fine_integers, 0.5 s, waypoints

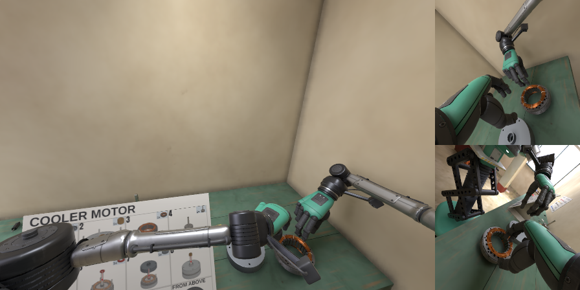R 476 -343 913, -6 17 -98, -38 91 18, 45, tips 15 16 125, 24 76 125, 6 77 125, -10 40 66, -21 39 60. L 432 -208 975, 24 -25 -94, -63 70 -35, 45, tips 15 -17 124, 24 -77 125, 6 -76 125, -10 -40 66, -21 -39 59. Base. Camera 137 -9 1367, 92 -9 -37, -9 -100 1
47598,-34279,91260,6035,-30454,-2819,4511,1463,1647,12463,2363,7649,12526,606,7668,12505,-961,4013,6644,-2133,3908,5978,43219,-20821,97519,-10627,27644,-4946,4467,1478,-1685,12443,2365,-7672,12515,597,-7631,12505,-1000,-4018,6563,-2114,-3940,5928,0,0,0

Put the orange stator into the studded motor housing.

47633,-34302,90677,6031,-30449,-2826,4513,1465,1635,12463,2368,7640,12522,601,7633,12512,-963,4014,6652,-2118,3909,5985,42388,-25497,90829,-9269,28645,-4755,4454,1491,-1665,12444,2363,-7595,12514,600,-7606,12508,-1005,-4020,6556,-2088,-3940,5945,2,-3,0
